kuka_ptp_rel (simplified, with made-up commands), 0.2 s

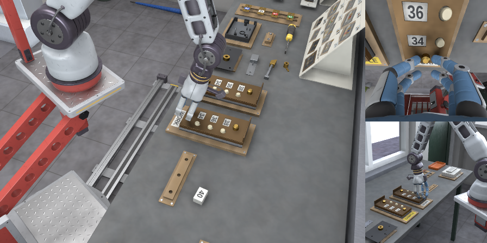R joints 60 34 127 1 33 91, 445 -315 60, -12 23 -97, -88 -47 0, 21, tips 18 -18 146, 18 19 146, -18 18 146, -18 -19 147. Torso joints 459. Base. Camera -115 -864 830, 49 49 -72, 71 -70 1

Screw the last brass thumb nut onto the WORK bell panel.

PTP_REL {A1 -1.42, A2 0.00, A3 0.24, A4 -5.65, A5 -0.43, A6 -7.31}
GRIP(14.2)
SET_thumb({thumb_x 0.2, thumb_y 5.5, thumb_z -0.3})
SET_index({index_x 0.0, index_y -4.3, index_z 0.0})
SET_middle({middle_x 0.0, middle_y -5.4, middle_z 0.0})
SET_ring({ring_x 0.0, ring_y 5.5, ring_z 0.0})
